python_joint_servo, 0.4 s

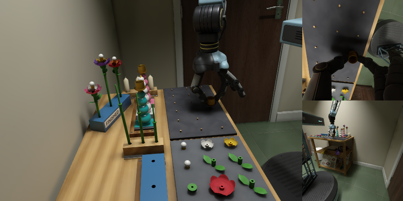R joints -38 56 54 119 113 -47 55, 151 540 863, -1 -5 -100, -16 -99 5, 25, tips 0 -24 175, 30 108 170, 0 23 177, -30 107 169. Torso joints 554. Base. Camera -502 951 1252, 86 -24 -46, -31 -94 -10
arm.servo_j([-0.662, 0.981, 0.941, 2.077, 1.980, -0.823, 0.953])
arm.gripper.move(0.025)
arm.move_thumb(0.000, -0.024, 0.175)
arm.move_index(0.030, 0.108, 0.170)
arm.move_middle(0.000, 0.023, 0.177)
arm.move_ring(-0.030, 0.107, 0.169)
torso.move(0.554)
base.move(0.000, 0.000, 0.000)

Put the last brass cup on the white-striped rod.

arm.servo_j([-0.627, 1.014, 1.074, 1.923, 2.042, -1.018, 0.416])
arm.gripper.move(0.010)
arm.move_thumb(0.000, -0.016, 0.173)
arm.move_index(0.030, 0.099, 0.175)
arm.move_middle(0.000, 0.010, 0.173)
arm.move_ring(-0.030, 0.096, 0.176)
